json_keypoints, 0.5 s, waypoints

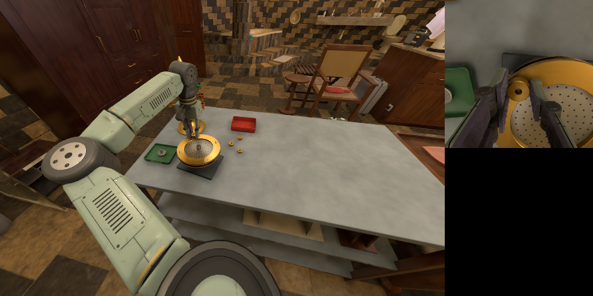R 759 95 118, 0 0 -100, -35 -94 0, 23. Base. Head -3 44. Camera 238 -4 524, 72 -4 -69, -5 -100 0
{"arm": {"points": [758.8, 94.3, 238.2, 766.4, 114.7, 118.3, 751.6, 74.6, 118.1]}, "base": [0.0, 0.0, 0.000], "head": [-0.055, 0.766]}

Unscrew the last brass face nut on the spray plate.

{"arm": {"points": [758.8, 94.1, 238.3, 759.3, 104.5, 118.3, 758.6, 84.5, 118.2]}, "head": [-0.056, 0.765]}
